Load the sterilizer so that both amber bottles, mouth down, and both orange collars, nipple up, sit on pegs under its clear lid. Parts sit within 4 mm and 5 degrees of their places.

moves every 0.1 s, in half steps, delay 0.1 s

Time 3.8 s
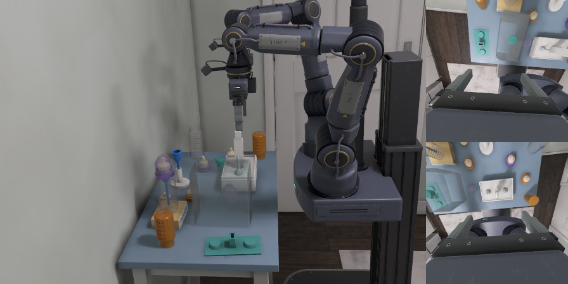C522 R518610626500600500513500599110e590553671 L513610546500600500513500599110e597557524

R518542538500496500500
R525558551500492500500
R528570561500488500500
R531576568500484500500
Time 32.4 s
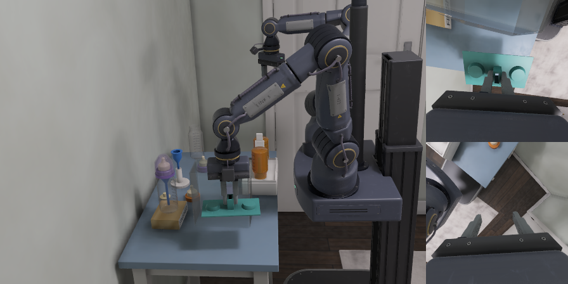C522 R553627705500600500439500579070e638565685 L502654524500600500600500496017e581556525

L516416538500488500500
L521434551500476500500
L524450559500468500500
L525462565500466500500
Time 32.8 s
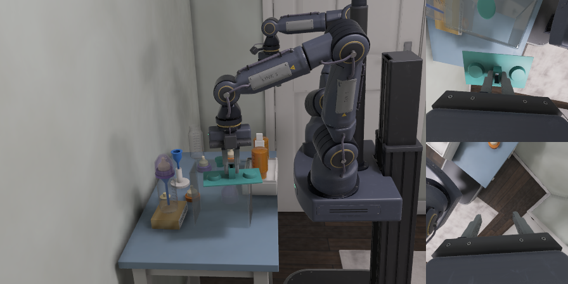C522 R553627705500600500439500579070e638565685 L505637534500600499600500508017e589556526

L526470571502464500500
L528476575502462500500
L528482573502464498500
L528486575500464498500
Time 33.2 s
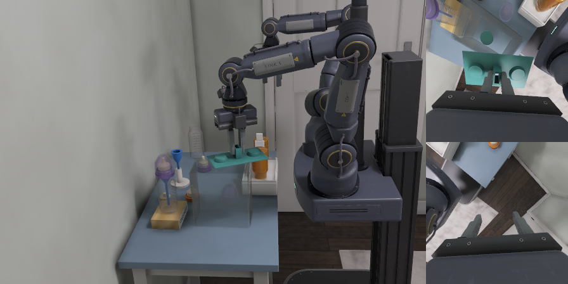C522 R553627705500600500439500579070e638565685 L510630550500600500594500535017e592556525

L526490575500464500500
L528492579502462500500
L530496576502464500500
L530500578502464500500
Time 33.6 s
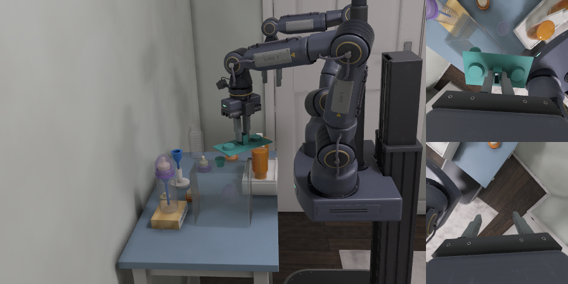C522 R553627705500600500439500579070e638565685 L516628567500600500581500559017e589556525

L528502577502464500500
L528504577502464500500
L530508578500464500500
L528512575500464500500
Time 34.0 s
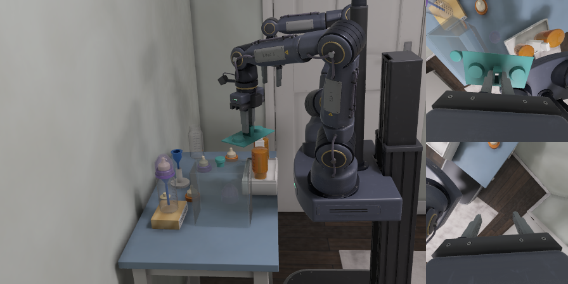C522 R553627705500600500439500579070e638565685 L521629584500600500562500578017e581555527

L528514577502462500500
L528518577502462500500
L528522575502464500500
L528524573502464500500
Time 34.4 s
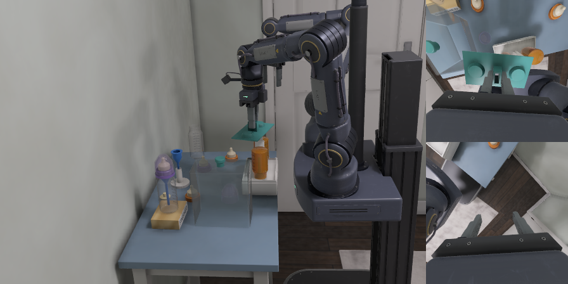C522 R553627705500600500439500579070e638565685 L526633601500600499538501592017e570555534

L525522563502468500500
L520520553502474500500
L516516538502482500500
L511510525
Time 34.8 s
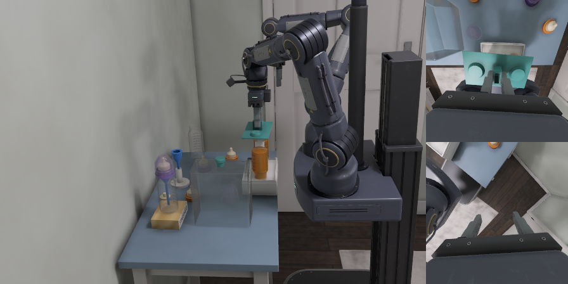C522 R553627705500600500439500579070e638565685 L531638614499600500517500598017e563555543

L509506513500498500500
L507504507
hold
hold
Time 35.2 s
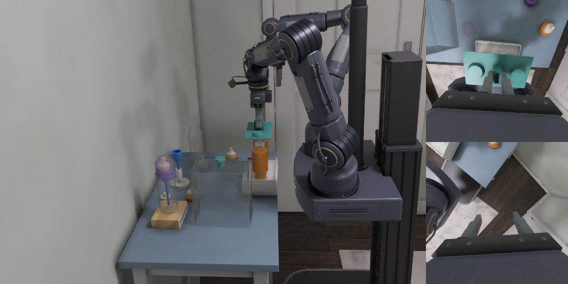C522 R553628705500600500439500579070e638565685 L531639617499600500515500599017e562555545

hold
L506506501502500498500
L506512501
L506514501
L506512501
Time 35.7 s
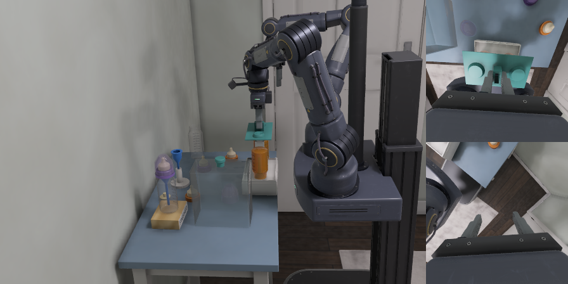C522 R553627705500600500439500579070e638565685 L532641617500600501515499599017e562555545

L504510500
L504510500
hold
hold
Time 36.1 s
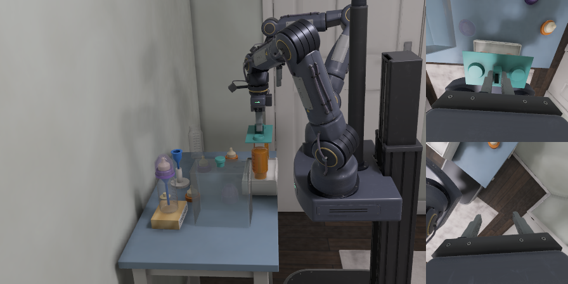C522 R553628705500600500439500579070e638565685 L532643617500600501515499599017e561556545

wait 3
L506500501
hold
hold
L506506501
L506514501
L506522501
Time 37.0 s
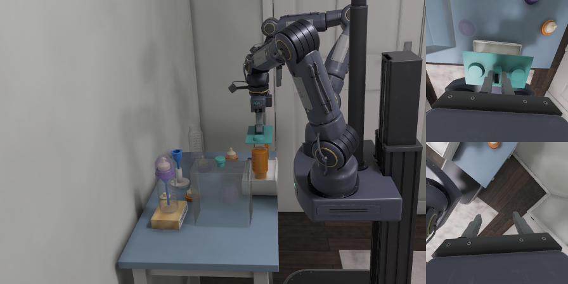C522 R553627705500600500439500579070e638565685 L532644617500600501515499599017e561556546

L506524501
L506520501
L506516501
hold
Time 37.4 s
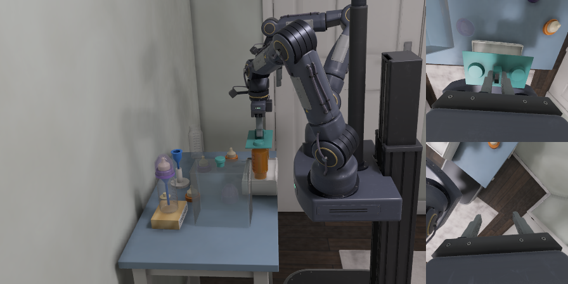C522 R553627705500600500439500579070e638565685 L532648617500600501515499599017e559556547

hold
L506502501
hold
L506502501500500498517
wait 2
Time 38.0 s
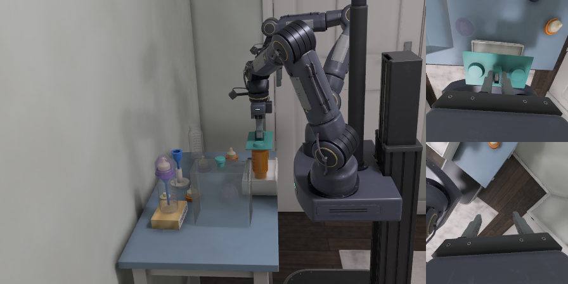C522 R553628705500600500439500579070e638565685 L532649617500600500515500599021e559556547

hold
hold
hold
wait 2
L504488500500500500534
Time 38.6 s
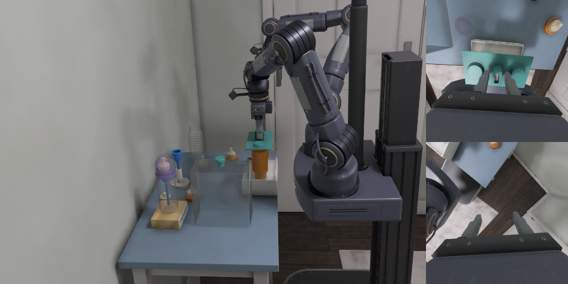C522 R553627705500600500439500579070e638565685 L532649617501600501515499599034e559556547

L504474504
L496456522
L485446543
L475468566
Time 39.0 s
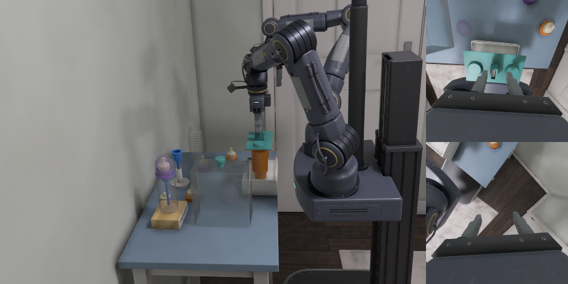C522 R553627705500600500439500579070e638565685 L530640622501600501515499599056e559556549

L465500585500498502500
L462528590e413550601
L464540589
L467548583502498500500
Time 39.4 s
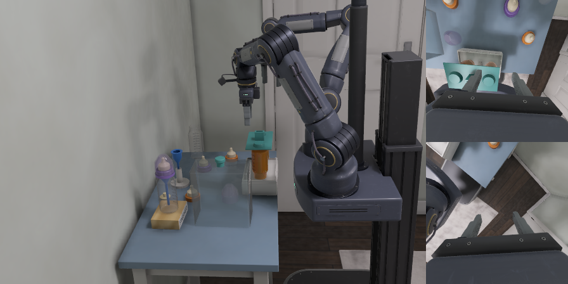C522 R553628706500600500439500579070e638566685 L521643641500600500514500599068e548562567

L467556583
L469558579
L470562575500498502500
L472568571
